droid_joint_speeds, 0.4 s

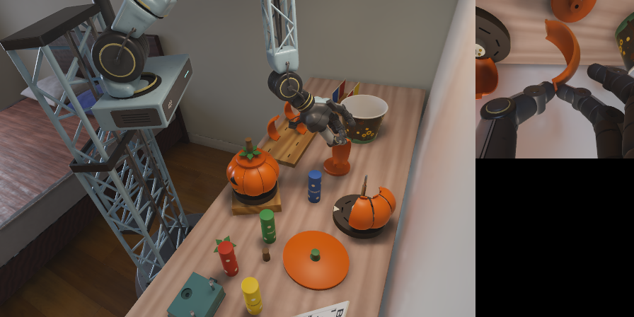R joints -12 46 -14 133 -16 -39 -54, 682 17 205, 63 7 -77, 15 96 22, 0, tips 0 -11 175, 30 51 178, 0 12 175, -30 50 178. Torso joints 693. Base. Camera 510 -794 818, -17 75 -64, 99 10 -14

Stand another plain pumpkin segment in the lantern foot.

[-0.31, 0.18, -0.37, -0.44, 1.17, 0.68, 0.29, 1.00, 0.000, 0.000, 0.000, 0.000, 0.000, 0.000, 0.000, 0.000, 0.000, 0.000, 0.000, 0.000, 0.000, 0.000, 0.000, 0.000]
